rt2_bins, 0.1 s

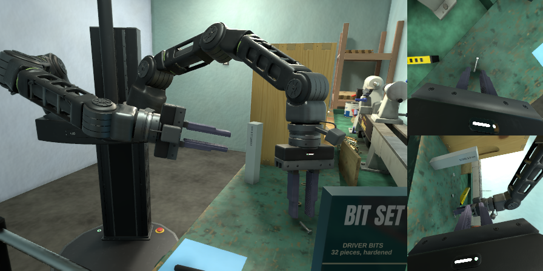R 518 411 174, -11 97 -20, -10 19 98, 22. L 574 581 33, 14 1 -99, 11 -99 0, 26. Camera 1087 350 335, -97 3 -25, 3 100 2

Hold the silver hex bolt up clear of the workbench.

0 128 128 128 128 128 128 204 128 128 126 128 128 128 194
